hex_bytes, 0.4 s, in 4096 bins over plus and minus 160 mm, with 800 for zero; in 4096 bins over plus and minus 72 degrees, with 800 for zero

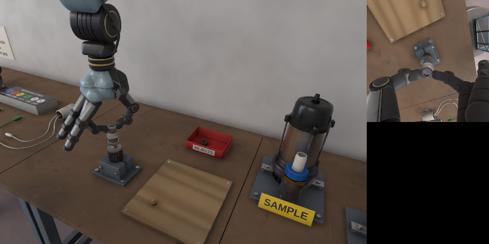R -191 361 580, 0 100 0, -80 0 -60, 21, tips 0 -26 157, 30 119 162, 0 19 159, -30 120 162. Camera 1274, 1 50 87, 100 -3 0

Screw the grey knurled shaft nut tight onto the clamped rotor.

7F77F97FF8007FFBDAF578008158038007808528007DF7FE800785850
